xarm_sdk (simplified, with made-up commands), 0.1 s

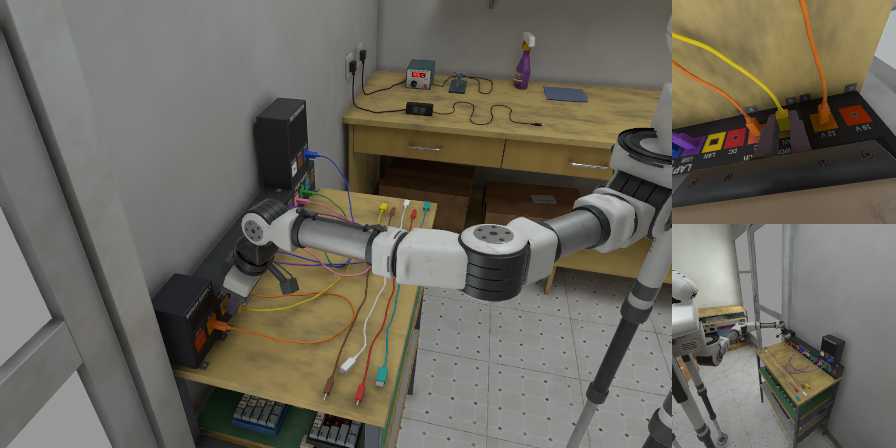R 928 222 57, 39 0 -92, -1 100 0, 15. Base. Camera 525 847 721, 25 -79 -56, -96 -29 -2
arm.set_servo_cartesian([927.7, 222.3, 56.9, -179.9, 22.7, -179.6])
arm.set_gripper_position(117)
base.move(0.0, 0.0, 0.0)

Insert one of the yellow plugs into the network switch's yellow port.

arm.set_servo_cartesian([936.3, 222.5, 57.7, -180.1, 24.4, -179.6])
arm.set_gripper_position(0)
base.move(0.2, 0.0, 0.0)
